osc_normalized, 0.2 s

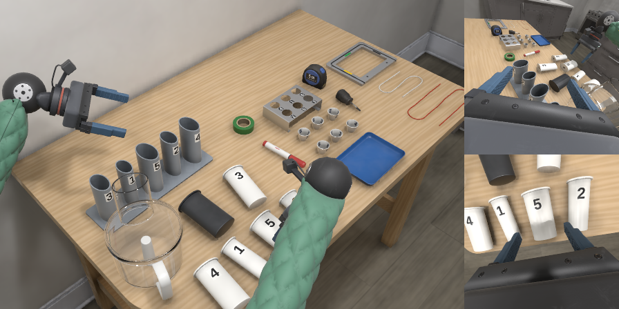R 898 -314 89, 1 29 -96, 100 -5 0, 86. L 801 110 233, 68 -64 -37, -69 -73 0, 110. Camera 316 -646 982, 53 46 -71, 66 -75 0

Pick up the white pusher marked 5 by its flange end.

[0.003, 0.004, -0.015, 0.000, 0.000, 0.000, -0.56, 0.000, 0.000, 0.000, 0.000, 0.000, 0.000, -1.00]
